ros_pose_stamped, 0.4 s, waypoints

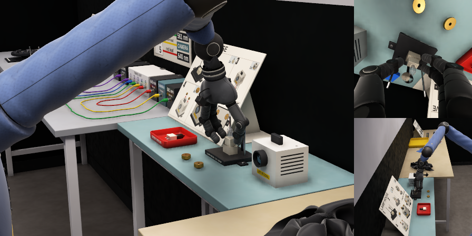R 766 45 66, 23 11 -97, -44 90 -1, 43, tips 0 -34 176, 15 31 178, -15 32 178. Base. Camera 170 -1401 525, 29 92 -25, 95 -31 -3
pose: {position: {x: 0.7660, y: 0.0446, z: 0.0659}, orientation: {x: -0.223, y: 0.966, z: 0.027, w: 0.127}}
gripper: {position: 0.0433}
thumb: {thumb_x: 0.0000, thumb_y: -0.0345, thumb_z: 0.1763}
index: {index_x: 0.0152, index_y: 0.0305, index_z: 0.1779}
middle: {middle_x: -0.0152, middle_y: 0.0320, middle_z: 0.1782}
base: {forward: 0.0000, left: 0.0000, turn_left: 0.000}

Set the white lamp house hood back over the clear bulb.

pose: {position: {x: 0.7665, y: 0.0412, z: 0.1460}, orientation: {x: -0.232, y: 0.964, z: 0.027, w: 0.124}}
gripper: {position: 0.0402}
thumb: {thumb_x: 0.0000, thumb_y: -0.0323, thumb_z: 0.1763}
index: {index_x: 0.0152, index_y: 0.0305, index_z: 0.1778}
middle: {middle_x: -0.0152, middle_y: 0.0313, middle_z: 0.1780}
base: {forward: -0.0001, left: 0.0000, turn_left: 0.000}
